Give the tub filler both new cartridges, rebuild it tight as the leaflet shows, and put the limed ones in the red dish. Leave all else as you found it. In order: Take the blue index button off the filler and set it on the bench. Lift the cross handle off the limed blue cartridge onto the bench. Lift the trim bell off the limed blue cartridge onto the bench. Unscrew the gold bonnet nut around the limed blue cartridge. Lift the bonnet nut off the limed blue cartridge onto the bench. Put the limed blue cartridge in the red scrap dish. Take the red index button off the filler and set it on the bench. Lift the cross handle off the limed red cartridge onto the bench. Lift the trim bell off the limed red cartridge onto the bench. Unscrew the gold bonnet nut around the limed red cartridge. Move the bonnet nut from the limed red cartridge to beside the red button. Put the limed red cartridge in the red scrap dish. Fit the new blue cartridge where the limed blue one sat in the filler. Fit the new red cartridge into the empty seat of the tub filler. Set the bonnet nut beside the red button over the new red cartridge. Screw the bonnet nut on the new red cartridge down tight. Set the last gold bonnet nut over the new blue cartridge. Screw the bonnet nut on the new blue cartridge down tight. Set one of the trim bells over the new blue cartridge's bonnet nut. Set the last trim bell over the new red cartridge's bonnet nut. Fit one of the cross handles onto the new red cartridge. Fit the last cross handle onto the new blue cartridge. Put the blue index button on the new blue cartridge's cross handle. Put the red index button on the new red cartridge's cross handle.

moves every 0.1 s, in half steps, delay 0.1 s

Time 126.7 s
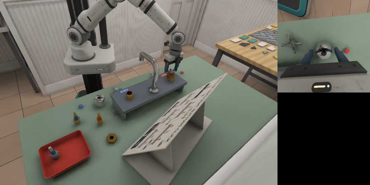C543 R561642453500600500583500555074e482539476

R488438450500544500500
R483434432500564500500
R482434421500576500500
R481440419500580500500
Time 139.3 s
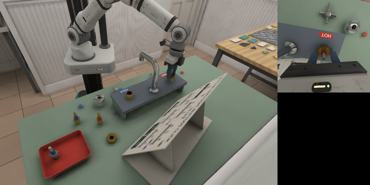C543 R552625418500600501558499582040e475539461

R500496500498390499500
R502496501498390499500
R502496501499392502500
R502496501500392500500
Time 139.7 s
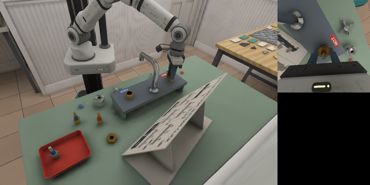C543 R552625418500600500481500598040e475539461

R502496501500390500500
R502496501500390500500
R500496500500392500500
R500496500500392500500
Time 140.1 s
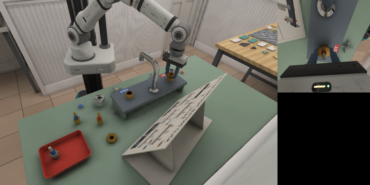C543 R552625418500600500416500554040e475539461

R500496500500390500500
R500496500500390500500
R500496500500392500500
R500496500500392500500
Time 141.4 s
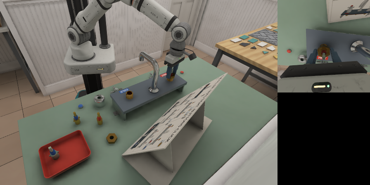C543 R553625418500600500430500428049e475539461

hold
R499500502500510500500
R500500500500550500500
R500500500500588500500
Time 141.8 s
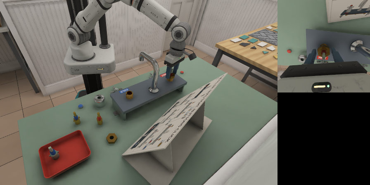C543 R553625418500600500428500430054e475539461

R500502500500606500500
R499502502500608500500
R500502500500608500500
R500500500500608500500
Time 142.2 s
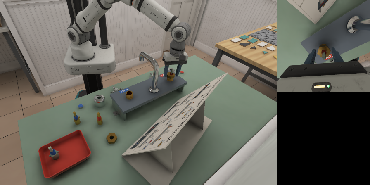C543 R553625418500600500400500495054e475539461

R500500500500608500500
R500500500500610500500
R500500500500610500500
R498498499500608500500
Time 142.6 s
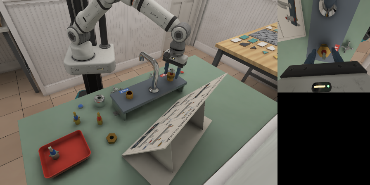C543 R553625418500600500427500568054e475539461

R498498499500608500500
R500500500500608500500
R500500500500608500500
R499500502500610500500
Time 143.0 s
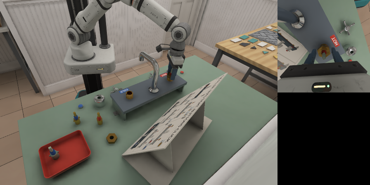C543 R553625418500600500498500600054e475539461

R499498502500610500500
R500500500500608500500
R500500500500608500500
R500500500500608500500
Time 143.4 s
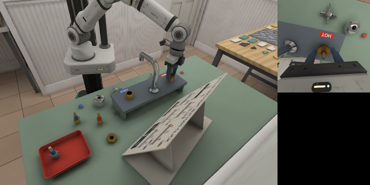C543 R553625418500600500571500570054e475539461

R500498500498608499500
R500500500498608499500
R500500500501610498500
R500500500501610498500
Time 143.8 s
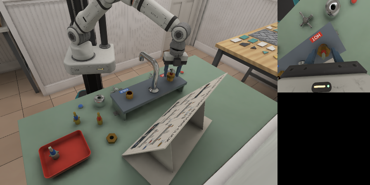C543 R553625418500600500600500498054e475539462

R500498500500608500500
R499498502500608500500
R500500500500608500500
R500500500500598500500
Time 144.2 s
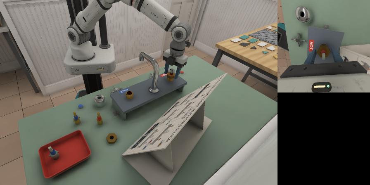C543 R553625418500600500568500426054e475539461

R500500500500560500500
hold
hold
R500500500498500499460
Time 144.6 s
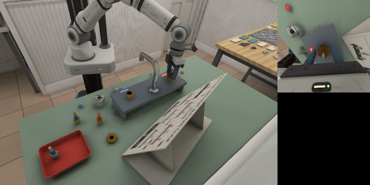C543 R553625418500600500527500404054e475539461

R500500500498500499460
R500498500500500500460
hold
R500500500500500500460
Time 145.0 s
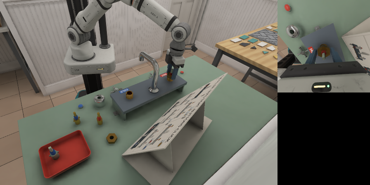C543 R553625418500600500527500404044e475539462

R500500500500500500490
R500500500500490500490
R500500500500450500490
R500498500500412500500
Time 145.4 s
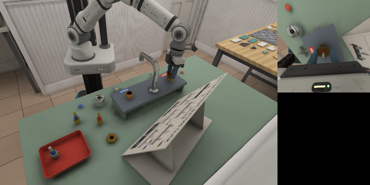C543 R553625418500600500529500404040e475539462

R500498500500396500500
R500498500500392500500
R500498500500390500500
R500498500499390502500
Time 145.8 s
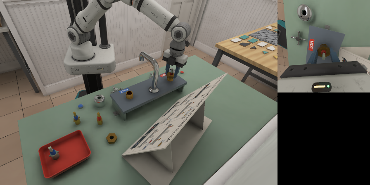C543 R553625418500600500585500447040e475539462

R501498498499392502500
R501498498499392502500
R501498498499390502500
R501498498499390502500
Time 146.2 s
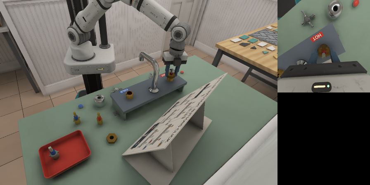C543 R553625418501600500599499514040e475538462

R501498498499392502500
R501498498499392502500
R501498498499392502500
R502498501499390502500
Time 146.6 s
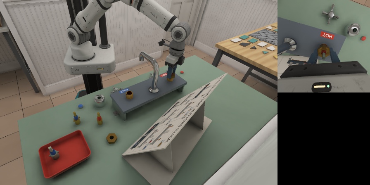C543 R552625418501600501550499587040e475539461

R502498501499390502500
R502498501498392501500
R502498501498392501500
R502498501500390500500
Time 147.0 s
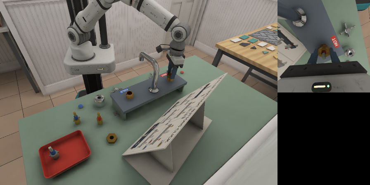C543 R552625418500600501472499596040e475539461

R502498501500390500500
R502498501498392499500
R502498501500392500500
R502496501500390500500
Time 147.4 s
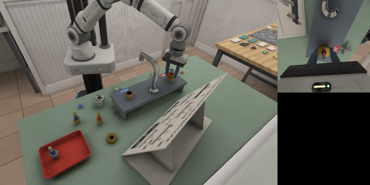C543 R552625418500600500411500546040e475539461

R500496500500390500500
R500496500500392500500
R500496500500392500500
R500496500500400500500
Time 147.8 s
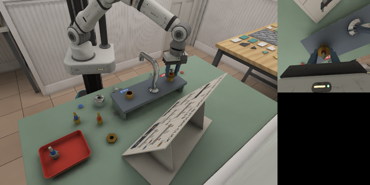C543 R553625418500600500405500468040e475539461

R500496500500440500500
R500496500500480500500
hold
hold
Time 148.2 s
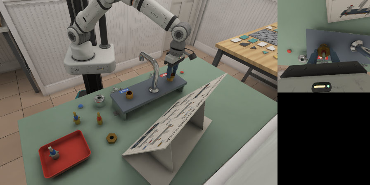C543 R553625418500600500430500429040e475539461

R500496500500500500514
hold
hold
hold
hold
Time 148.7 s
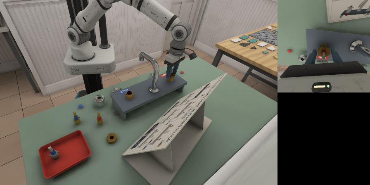C543 R553624418500600500430500429053e475539461

hold
R499502502500510500500
R499502502500548500500
R500500500500588500500
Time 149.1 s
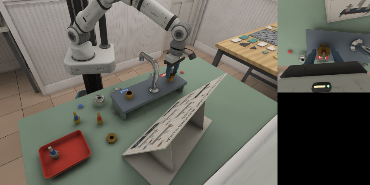C543 R553624418500600500425500434054e475539461

R500500500498606499500
R500502500498608499500
R500500500500608500500
R500500500500608500500
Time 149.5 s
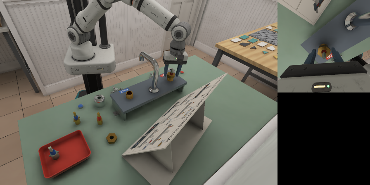C543 R553625418500600500400500504054e475539462

R500500500500610500500
R499500502500610500500
R498500499500608500500
R498500499500608500500
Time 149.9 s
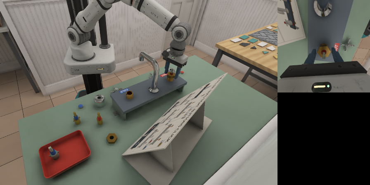C543 R553625418500600500434500575054e475539461

R500500500500608500500
R500498500500608500500
R500500500498608499500
R500500500498610499500
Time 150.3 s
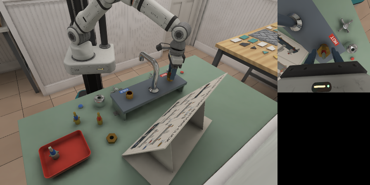C543 R553625418500600500508500600054e475539461

R500500500501610498500
R500498500501608498500
R500498500500608500500
R499500502500608500500
